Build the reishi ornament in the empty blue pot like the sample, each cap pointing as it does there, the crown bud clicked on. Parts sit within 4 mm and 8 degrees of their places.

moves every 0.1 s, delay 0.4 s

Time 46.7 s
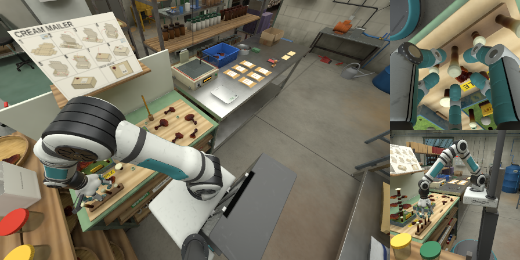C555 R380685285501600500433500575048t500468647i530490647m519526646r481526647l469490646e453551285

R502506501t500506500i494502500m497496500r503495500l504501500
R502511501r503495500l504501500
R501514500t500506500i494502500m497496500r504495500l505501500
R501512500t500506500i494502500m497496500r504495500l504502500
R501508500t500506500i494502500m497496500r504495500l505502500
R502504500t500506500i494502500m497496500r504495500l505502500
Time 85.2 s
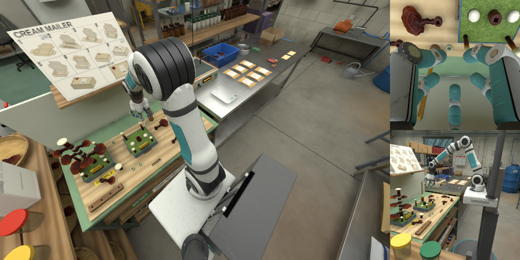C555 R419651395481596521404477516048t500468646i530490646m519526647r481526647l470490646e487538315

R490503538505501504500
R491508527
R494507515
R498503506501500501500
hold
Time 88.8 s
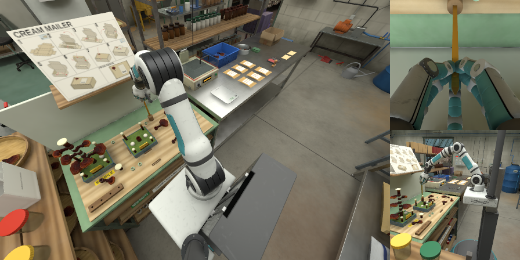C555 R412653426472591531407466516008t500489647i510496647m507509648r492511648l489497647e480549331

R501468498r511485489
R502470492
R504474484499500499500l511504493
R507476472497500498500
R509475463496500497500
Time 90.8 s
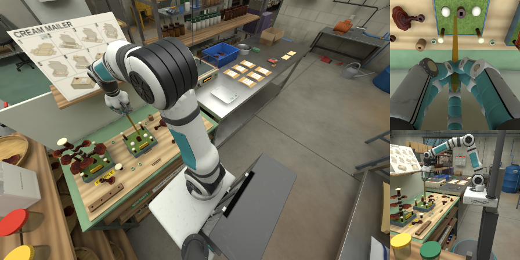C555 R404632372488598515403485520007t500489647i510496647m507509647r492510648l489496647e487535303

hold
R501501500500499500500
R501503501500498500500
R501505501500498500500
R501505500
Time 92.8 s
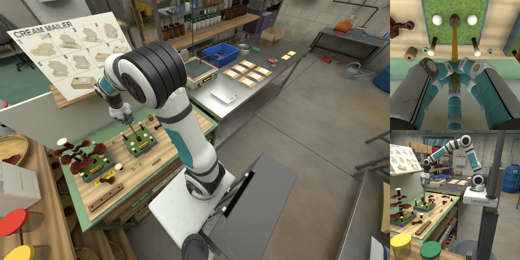C555 R403649371487598514403484518007t500489647i510496647m506509647r492510648l489496647e482538307

hold
R502499500t499508496i492504495m493492494r509488491l507503496
R502500500t500503499i497501499m497497498r503496498l503501499
R501500500t500499500i501500500m500501500r500501500l500500501
R501500500l499500500
Rt500499499m500500499r500500499
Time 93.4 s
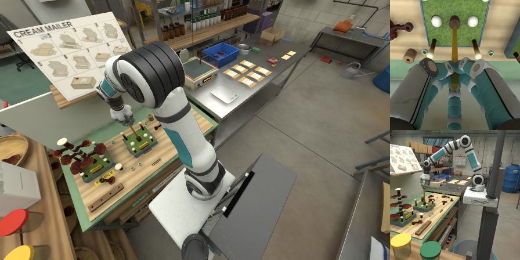C555 R403650371486598514403484518007t500489647i510496647m506509647r492510648l489496647e481538308

Rt500499499i501500499m500500499r499500499l499500499
Rt500497499i502499499m502502499r498502499l497499499
Rt500494500i506498499m505506499r496506499l493498499
Rt500491500i509497500m506509499r495507499l491497499
Rt500489500i511497500m507509500r495508499l490497500
Rt500489500i511497500m507509500r495508500l490497500
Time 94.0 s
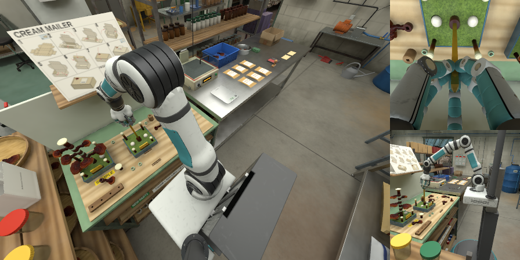C555 R403651371486598514403484518011t500487647i512496647m507510647r491511648l487496647e481538308

Rt500492500i509497500m505507500r496507500l492497500
Rl495498500
R502498500
R502492500
R502485501t500498500i502499500m501502500r498502500l498499500
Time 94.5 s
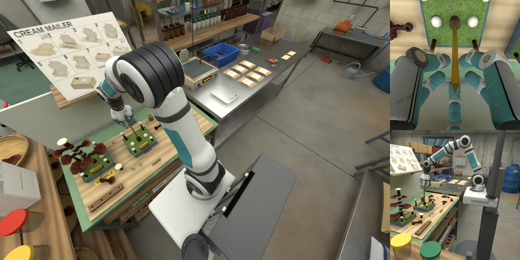C555 R403651371486598514403484518036t500473646i524492646m515521646r485521646l476492646e481538308

R504475506500497500500t500494500i505499500m503504500r497505500l494498500
R509469514499493499500t500491500i508498500m505507500r495507500l491497500
R516477525498489499500t500489500i511497500m506509500r494509500l489497500
R522493534498486498500t500489500i512496500m507510500r493509500l489497500
R526513538498483497500t500489500i512496500m507510500r493510500l489497500
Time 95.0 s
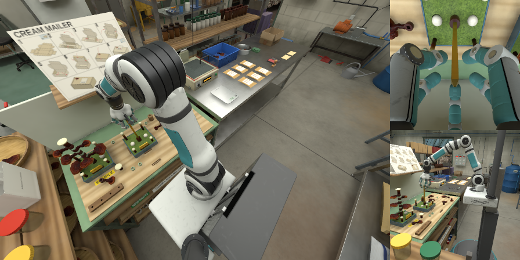C555 R403646371486598514403484518045t500469646i529490646m518525646r482525646l471490646e483537307

R527528537499482497500t500489500i511496500m507510500r493510500l489496500
R526538533499482497500t500489500i511496500m507510500r493510500l488496500
R524542528499481496500t500492500i509497500m506507500r494507500
R522545525499481496500t500495500
R521547524500481496500r498502500
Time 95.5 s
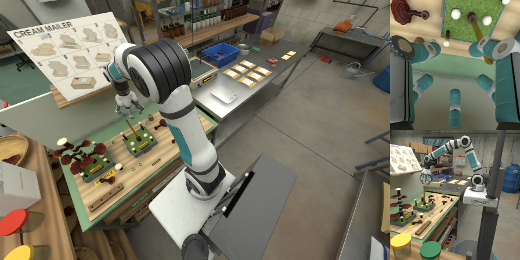C555 R413643387487599507401488494076t500453646i544486646m527537646r473537647l456486646e483540315

R520548523500481497500
R519548521500482497500
R518549520500482496500
R518548520501482496500
R517545519501483497500
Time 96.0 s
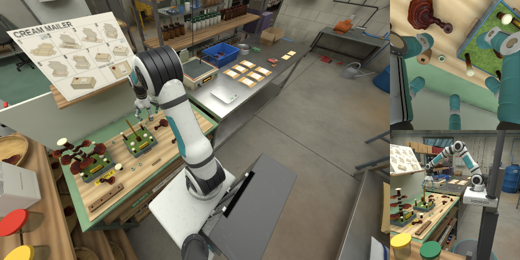C555 R425668401493600501409494460097t500443646i554482646m533545646r467545647l446483646e478551332

R515540517501485497500
R511529511501491498500
R507517507501496499500
R504506503
hold
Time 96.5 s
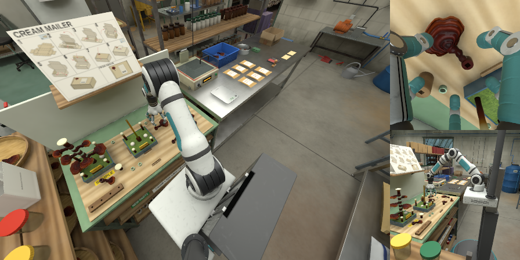C555 R434693412499600499427499432097t500443646i554482646m534546646r467546647l446483646e474566346

R500499499
hold
hold
hold
hold
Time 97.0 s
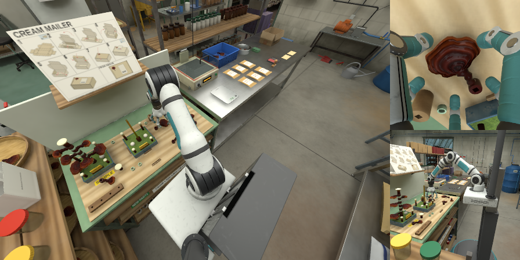C555 R437700415501600500431500428097t500443646i554482646m534546646r467546647l446483646e474569349

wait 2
R501502499t500502500i497501500m498498500r502498500l503501500
R501506499500500501500t500506500i492503500m495494500r505494500l508503500
R501512499t500502500i498501500m498498500r501498500l502501500
R501515499500501501500t500501500r500499500
R501513499t500502500i498500500m499499500r501498500l502500500
R501508500t500507500i494502500m497495500r504495500l506502500
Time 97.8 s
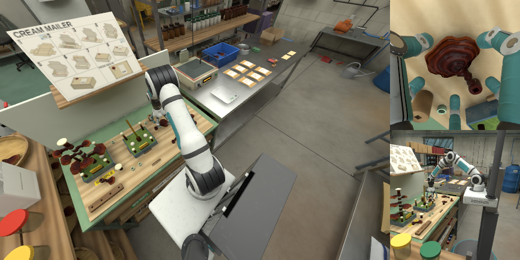C555 R437702414500600500431500428093t500445646i552483646m532544646r468544647l449483646e474570349

R501503500501500500500t500510500i491503500m495492500r506493500l509503500
Rt500511500i489504500m493491500r507491500l499500500
Rt500511500i489504500m493491500r507491500l498499500
Rt500511500i488504500m493491500r507490500
Rt500512500i487503499m493491500r507491500
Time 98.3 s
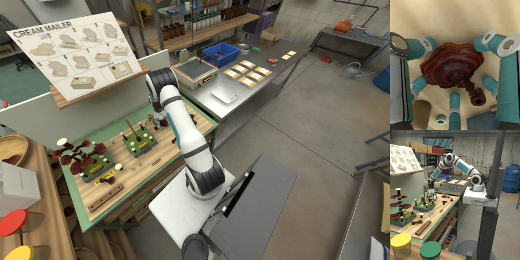C555 R437707415499600500430500428080t500452647i547485647m529539646r472539647l453485646e473573351

Rt500506500i487502499m497496500r503496500
Rt500507499i497499499m497496500r500500499l500499500
Rt500505498i493500498m499498499r503495498l504501500
Rt500509497i487502496m495493497r507490496l511503499
Rt500512495i481503494m492489495r511486494l516505497
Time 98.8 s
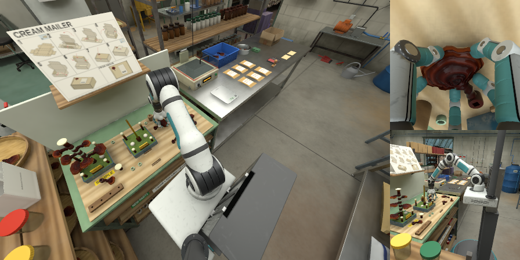C555 R437707415500600501430500428053t500464648i540490648m519527646r479528647l450484646e473573351

Rt500512495i480504493m492489494r511485493l516505496
Rm493490495l513505497
hold
Rm494491495
R500500498
hold
hold
R501500499
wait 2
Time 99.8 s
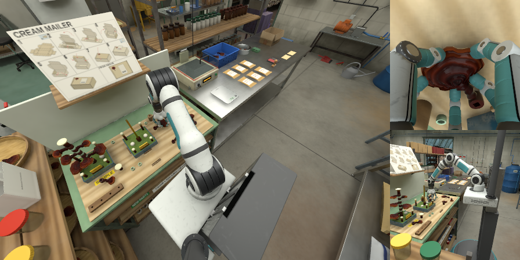C555 R437707415500600501430500428049t500466647i540490647m517524645r480527646l454485646e473573351

R500495499
R499488498499503499500
R496477496500511499500
R492469493500520500500m495490495
R489465489500528500500
R486466488500532500500
R484467487500533500500
R483468486500534500500
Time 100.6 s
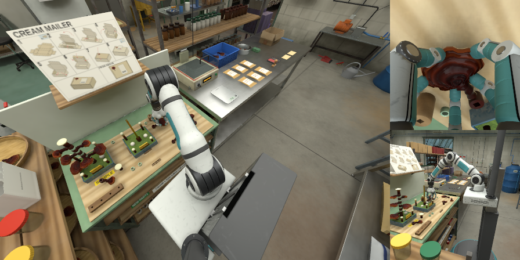C555 R435699413500600500420501440049t500466647i540490647m517524645r481527646l454485646e473568347

R482468485500534500500
R483468485499534500500
R483468486499534500500
R482468487499534500500
R482468487500534500500
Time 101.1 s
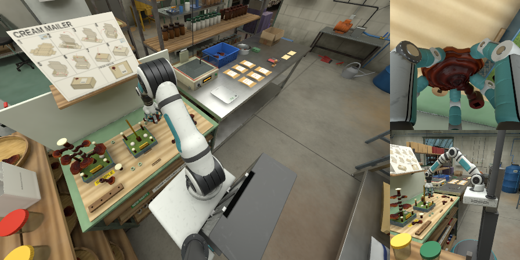C555 R426681406501600501400501498049t500466647i540490647m518524645r481527646l454485646e473558338

R483467488500534500500
R483467488499534500500
R483467488499534500500
R483467487499534500500
R484467487500534500500
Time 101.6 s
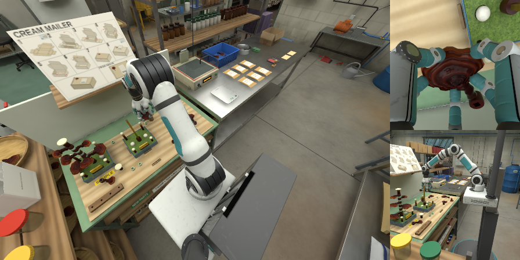C555 R416664399501600500418501558049t500466647i540490647m518524645r481527646l454485646e473552330

R485467486500534500500m496490496r509485493
R485468484499534500500
R484471481499534500500
R484475477499534500500
R484481472500534500500
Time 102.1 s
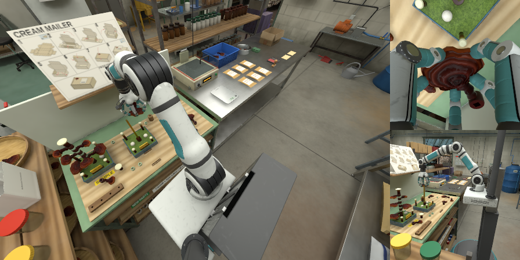C555 R407647392501600498468502595049t500466647i540490647m518524645r481527646l454485646e473549324

R485488468500534500500
R487494465499534500500
R488498464499533501500
R488499465500531501500
R489500468500527500500
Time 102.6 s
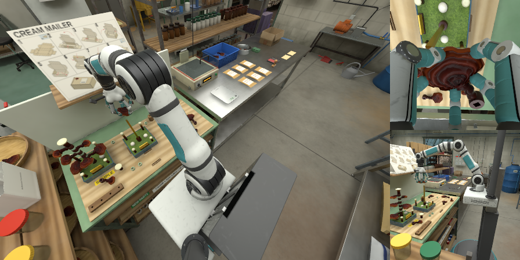C555 R397635379500600498531502595049t500466647i540490647m518524645r481527646l454485646e473545317

R492500475499517500500
R496500484499508501500
R499499492
hold
hold
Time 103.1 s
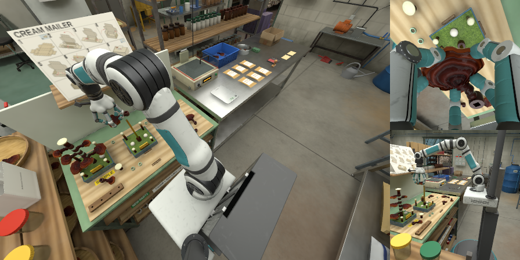C555 R390635362498600498573503568049t500466647i540490647m518524645r481527646l454485646e473542310

hold
hold
hold
R503499501
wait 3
R500502500500499500500
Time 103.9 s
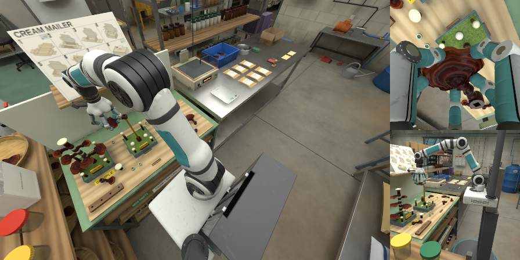C555 R390635360497600497574504567049t500466647i540490647m518524645r481527646l454485646e473542309

R498506500500498499500
R498509500500498499500
R499511500500498500500
R501511499
R502510500
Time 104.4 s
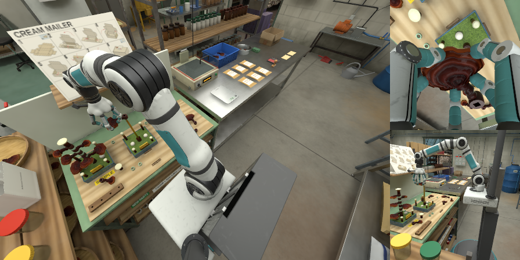C555 R389637360498600497573503568049t500466647i540490647m518524645r481527646l454485646e472542309

R502511500
R502514500
R501522500t501512496r508485494l511504498
R501529500
R501533500
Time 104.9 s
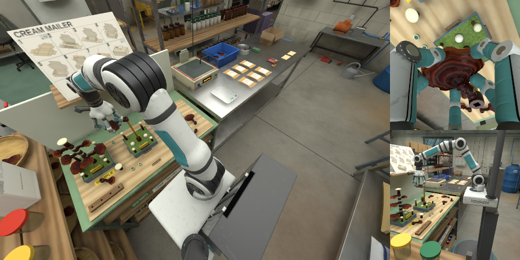C555 R389643360498600497572503569049t500466647i540490647m518524645r481527646l454485646e470544310

R502536500
R502536500
R502536500
R502535500
R501533500
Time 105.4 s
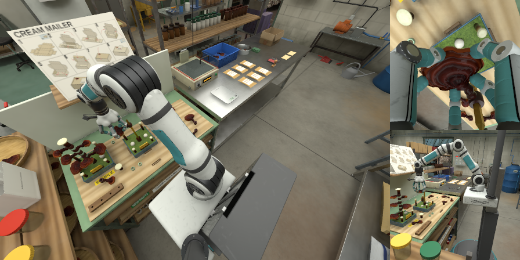C555 R389659360498600497572503569049t500466647i540490647m518524645r480527646l454485646e466548313

R501528500
R501524500
R501523500501500500500
R501522500501500499500
R501517500
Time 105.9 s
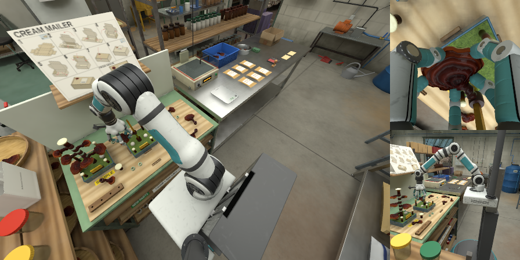C555 R389678360498600497572503569049t500466647i540490647m518524645r480527646l454485646e459554318

R501511500t501510497i484504495m497493498r506489496l508503499
R502505500t500503499i495501499m499498499r502496499l503501500
R502502500t500499500i501500500m501500500r500501500l499500500
hold
Rt500499500i501500500m501501500r499501500l499500500
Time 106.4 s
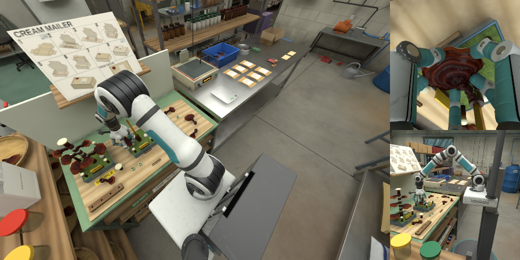C555 R389688360500600498572502569049t500466647i540490647m518524645r480527646l454485646e455559320

Rt500498500i501500500l498499500
Rt500496500i503499500m502503500r498503500l497499500
Rt500492500i506497499m505508500r495507500l493498500
Rt500489500i507496499m508512501r493510500l491497500
Rt500489500i507496499m508513501r493510500l490497500
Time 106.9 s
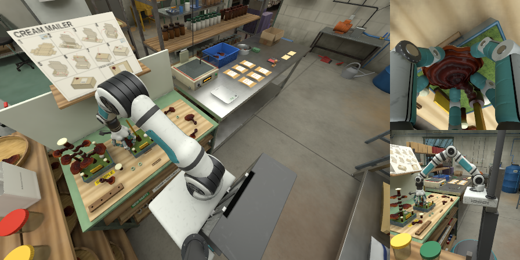C555 R389689360499600498572502569052t500464647i541489648m519525646r479528647l453484646e455559320

Ri504497500m506509501l494498500
Ri501499500l498500500
R501495500i498500500l501501500
R501489500t500502500i499500500m499499500r501499500
R497479501t500505500i496501500m497496500r503496500l504501500
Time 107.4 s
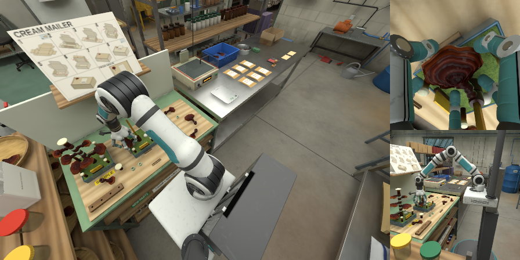C555 R389689360499600498572502569080t500451647i549485647m528538647r472539647l442481647e455559320

R492470503t500509500i493502500m495493500r505493500l507502500
R483465509500499500500t500510500i490503500m494491500r506491500l509503500
R475464515t500511500i489503500m493491500r507490500l511503500
R478470525500499500500t500506500i489504500m497496500r504494500l511504500
R488479535t500506500i495502500m497496500r503495500l511504500
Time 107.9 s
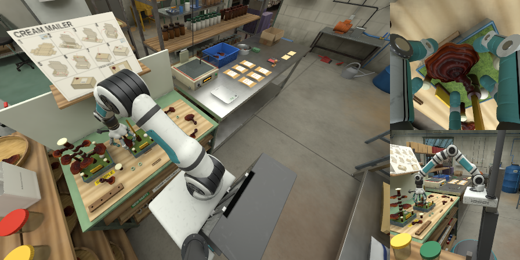C555 R387681360499600498572502569075t500454647i546485647m526536647r473537647l445482647e457557319

R502489544501499500500t500504500i495502500m498497500r503497500l511504500
R513495549502499501500i496501500l511504500
R521501550503499502500t500504499i495501499m497497499r503496499l502501500
R525505548504499504500t500500499i498500500m499499500r500499500l501500500
R526509546505499505500t500500499i499500500l504501500
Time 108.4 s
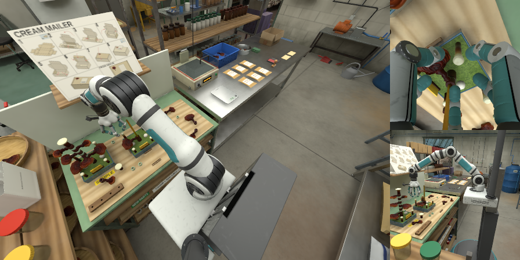C555 R379668376500600499571501571052t500466647i534489647m520528647r480527647l460487647e455562324

R527512544506499505500t500499500
R528517542506499504500
R528523539505499503500
R524531532503499502500
R518538523502499501500
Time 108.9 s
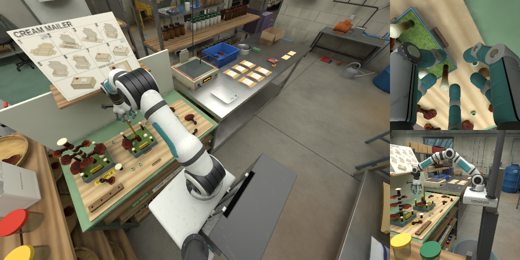C555 R391672401493600506569501572048t500468646i531490647m519526647r481525647l467490647e461564334

R512542513498499497500
R506542505493499493500
R502533502492499492500
R501521500495499495500
R501509499498500498500
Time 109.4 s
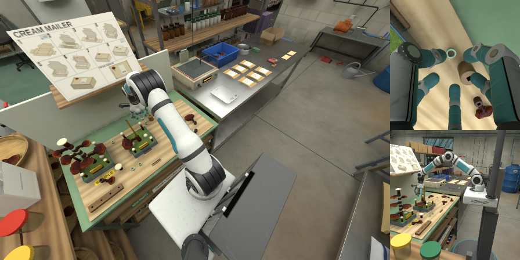C555 R401690416492599508568500573048t500468646i530490647m519526647r481526647l469490647e462574344

R501502498
hold
hold
hold
hold
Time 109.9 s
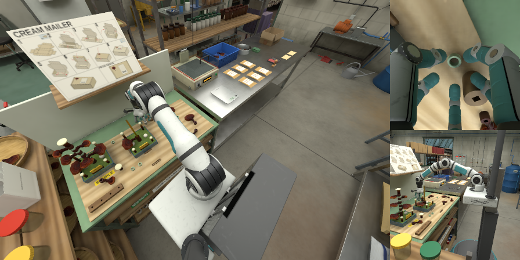C555 R402700416500600500567500574048t500468646i530490647m519526647r481526647l469490647e458586348

hold
R500499499
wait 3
R501502500t500502500i497501500m498497500r502498500l502501500
R501506500t500505500i495502500m497495500r504496500l505501500
R501512500i495502500
R502515500t500505500i495502500m497496500r503495500l506502500
R502513500t500507500i493502500m496494500r504494500l507502500
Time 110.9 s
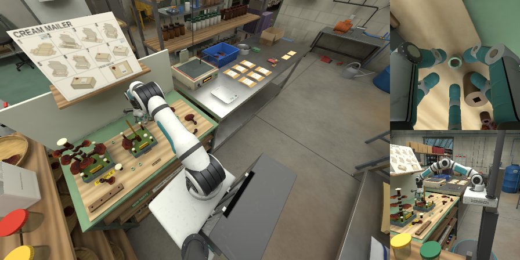C555 R402701416500600500567500574048t500468646i530490647m519526647r481526647l469490647e458586348

R501509500500500500500t500509500l509503500
Rt500505500i494502500m496495500r504495500l505502500
Rt500505500i494502499m496495499r504495499l506502499
R501499499t500502499i496502498m497496498r503496498l504501498
Rt500505498i492503496m495493496r505493496l508503496
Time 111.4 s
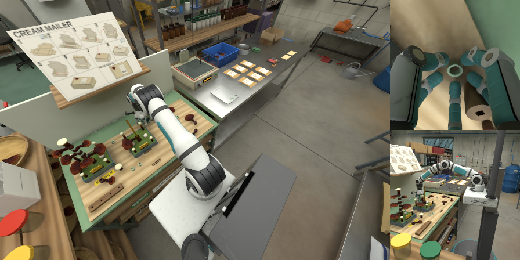C555 R402707416500600500567500574031t500476647i523492647m514519647r486519647l477492647e457591350

Rt500506497i491503495m495493495r506492495l509503495
Rr505493496
Rl508503496
hold
Rm496495497
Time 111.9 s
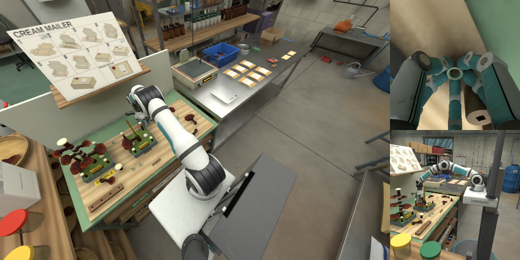C555 R402708416500600500567500574020t500482646i517494646m511514646r490515646l483494646e457591350

hold
R501498500
R501492499
R501484499501501500500
R502470499503504503500
R503457498505508506500
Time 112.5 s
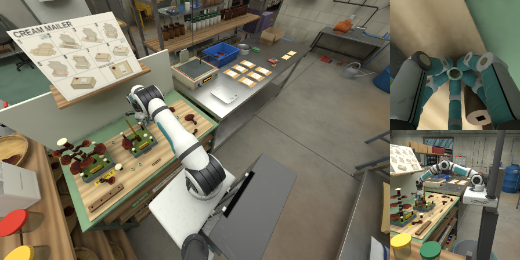C555 R402708416500600500567500574019t500482646i517494646m510514646r490514646l483494646e457591350

R504447495505511506500
R505443493504513504500
R507443490500513501500
R510445487495513498500t500506497i492501496r504493496
R514449481493513495500
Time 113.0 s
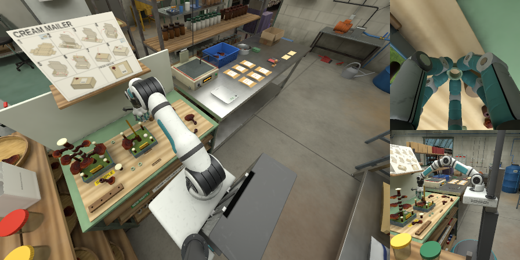C555 R402690416494600506575500566019t500482646i517494646m510514646r490514646l483494646e462575344

R518453474493513495500
R519458466496513497500
R518461461498513498500
R511463457499513499500
R501464456499513500500
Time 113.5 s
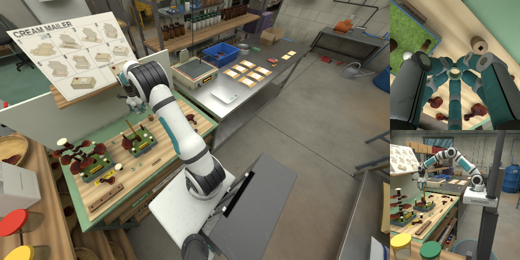C555 R408662407498600501589501546019t500482646i517494646m510514646r490514646l483494646e469558334

R490465457499513500500
R483467459499512499500
R480473462499511499500
R482482468500509500500
R488497479
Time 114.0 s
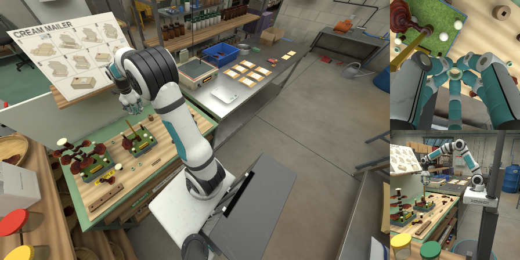C555 R411642385499600500597501523019t500482646i517494646m510514646r490514646l483494646e478542317

R495510490499502500500
R499516497
R501516500
R502515500
R502515500500500501500
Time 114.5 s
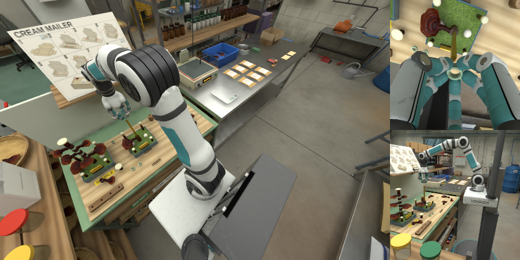C555 R403637371500600500599500510019t500482646i517494646m510514646r490514646l483494646e478540311

R502514500498500503500
R502513501496500505500m497495498
R503514502493500509500
R504514503489500512500
R505514503487500514500
